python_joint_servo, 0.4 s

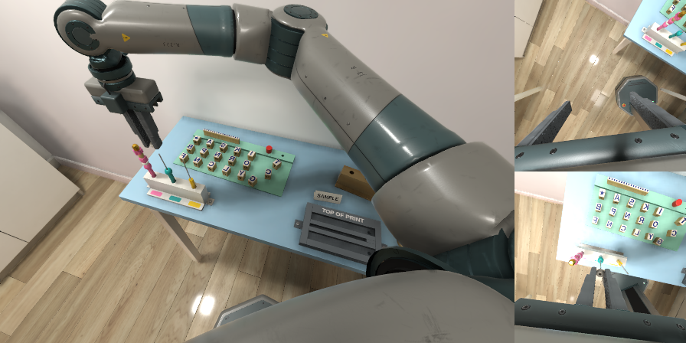R joints 93 4 -84 85 -87 96 -65, 584 93 249, 0 0 -100, -54 -84 0, 17. L joints 117 77 -85 117 -69 114 -135, 424 458 389, 0 0 -100, 0 -100 0, 128. Torso joints 833. Base. Camera 125 -22 642, 56 -21 -80, -35 -94 0
right.servo_j([1.632, 0.068, -1.465, 1.488, -1.521, 1.684, -1.139])
right.gripper.move(0.017)
left.servo_j([2.045, 1.339, -1.491, 2.048, -1.205, 1.991, -2.349])
left.gripper.move(0.128)
torso.move(0.833)
base.move(0.000, 0.000, 0.000)

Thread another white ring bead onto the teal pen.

right.servo_j([1.631, 0.071, -1.464, 1.493, -1.521, 1.684, -1.137])
right.gripper.move(0.012)
base.move(0.000, 0.000, -0.001)
